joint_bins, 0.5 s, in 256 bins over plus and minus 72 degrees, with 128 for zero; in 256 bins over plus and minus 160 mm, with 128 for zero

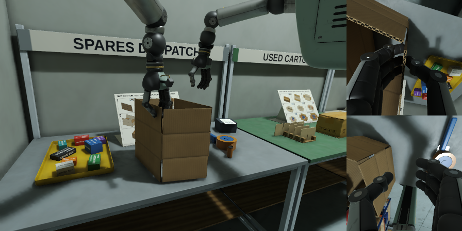R joints 110 34 -122 79 -64 26 -124, 637 -236 1161, 4 18 -98, -16 -97 -18, 39, tips 0 -29 144, 23 28 146, 0 28 147, -23 28 147. L joints 97 27 -108 97 -71 5 60, 532 107 1083, 0 -6 -100, 18 98 -6, 0, tips 0 9 144, 23 -6 145, 0 -7 145, -23 -7 146. Torso joints 925. Base. Camera 13 512 1247, 71 -66 -25, -68 -73 3

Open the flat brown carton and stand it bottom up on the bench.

128 128 128 128 128 128 128 81 128 128 128 128 128 128 128 128 128 128 128 128 127 129 129 134 127 125 136 0 128 128 128 128 128 128 128 128 128 128 128 128 128 137 141 125
